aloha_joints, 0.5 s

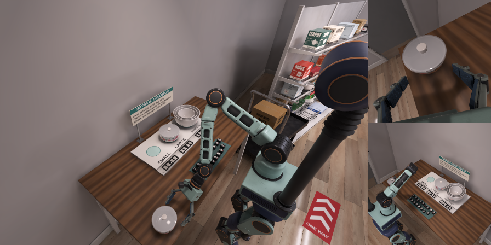R joints 4 62 45 134 3 -31 -64, 325 390 29, 19 66 -73, 96 -27 -1, 126. Torso joints 406. Base. Camera 50 694 944, 46 -63 -62, -81 -59 1
[0.064, 1.087, 0.785, 2.332, 0.050, -0.549, -1.119, 0.91, 0.406, 0.000, 0.000, 0.000]

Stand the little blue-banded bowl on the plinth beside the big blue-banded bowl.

[0.034, 1.141, 0.796, 2.253, 0.045, -0.528, -1.142, 0.91, 0.406, 0.000, 0.000, 0.000]
